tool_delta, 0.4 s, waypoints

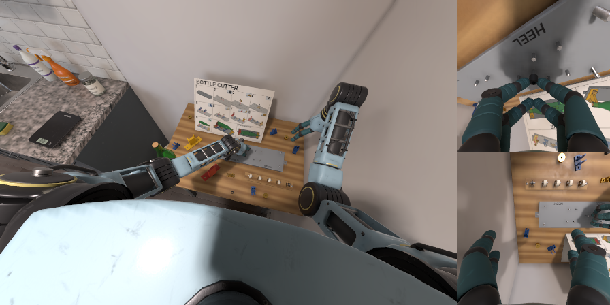R 334 537 333, 0 100 0, -98 0 22, 112, tips 19 -66 131, 19 66 131, -19 66 131, -19 -66 131. L 79 755 404, 36 85 39, -73 0 68, 9, tips 19 12 131, 19 -13 131, -19 -7 130, -19 7 130. Base. Camera 804, 0 90 45, 100 0 0

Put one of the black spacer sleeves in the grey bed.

R500500500 L507500512500500500491t500497499i500505498m500502499r500498499
